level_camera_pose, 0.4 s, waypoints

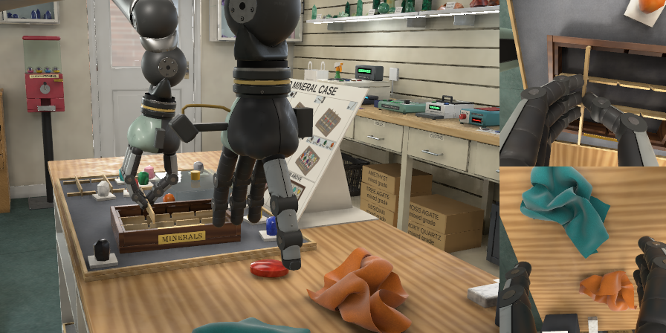R 14 197 587, 1 100 0, -38 1 93, 126, tips 0 -75 145, 23 74 147, 0 74 147, -23 74 147. L -182 266 975, -16 99 1, 93 15 32, 0, tips 0 8 143, 23 -6 146, 0 -6 146, -23 -6 146. Base. Camera 345, 0 21 98, 100 -1 0
R504549397501600500462501593126t500500500i500500500m500500500r500500500 L455567494484599501593515532000t500500500i500500500m500500500r500500500 B500500500

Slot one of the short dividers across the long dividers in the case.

L455567494484599500593515532000t500474484i500516492m500515492r500516492
